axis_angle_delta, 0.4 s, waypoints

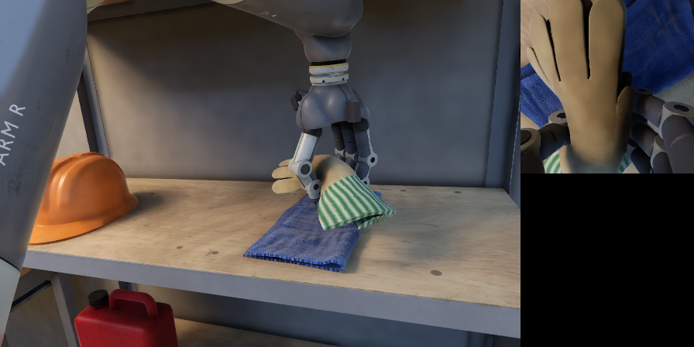R 666 -120 91, 6 0 -100, 72 -69 5, 25, tips 0 -36 176, 30 13 178, 0 12 178, -30 14 178. Camera 57 -213 299, 90 34 -28, 33 -94 -8

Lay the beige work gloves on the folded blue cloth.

position: 1.3 0.8 0.0; rotation: 0.06 0.01 -1.00 25.2; gripper: 1.0; thumb: 0.0 0.3 0.0; index: 0.0 -0.2 -0.1; middle: 0.0 -0.1 -0.1; ring: 0.0 -0.2 -0.1
